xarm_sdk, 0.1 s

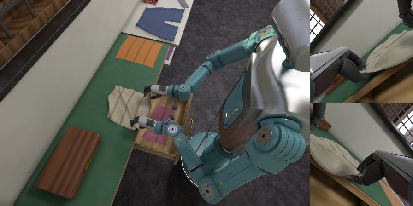R 554 -49 814, 56 0 -83, 83 0 56, 20, tips 15 27 125, 21 61 126, 5 62 125. L 554 149 814, 56 0 -83, -83 -1 -56, 20, tips 16 -27 125, 21 -62 125, 4 -63 125. Base. Camera 377 526 1696, 12 -52 -85, -96 -29 4
right.set_servo_cartesian([553.8, -49.2, 813.9, 145.8, 0.1, 90.2])
right.set_gripper_position(176)
right.move_thumb(15.4, 26.8, 124.6)
right.move_index(21.0, 61.5, 125.8)
right.move_middle(4.6, 61.9, 125.4)
left.set_servo_cartesian([553.9, 148.6, 814.3, -145.6, -0.3, -89.7])
left.set_gripper_position(179)
left.move_thumb(15.6, -27.4, 124.6)
left.move_index(20.8, -61.9, 125.4)
left.move_middle(4.2, -63.3, 125.1)
base.move(0.0, 0.0, 0.0)

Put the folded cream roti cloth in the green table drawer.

right.set_servo_cartesian([552.1, -49.8, 812.3, 147.6, 0.0, 90.2])
right.set_gripper_position(91)
right.move_thumb(15.4, 31.8, 124.6)
right.move_index(21.0, 55.0, 125.8)
right.move_middle(4.6, 56.9, 125.4)
left.set_servo_cartesian([552.5, 149.2, 812.4, -147.7, 0.0, -89.7])
left.set_gripper_position(99)
left.move_thumb(14.6, -32.4, 124.6)
left.move_index(20.8, -56.9, 125.4)
left.move_middle(4.2, -58.2, 125.1)
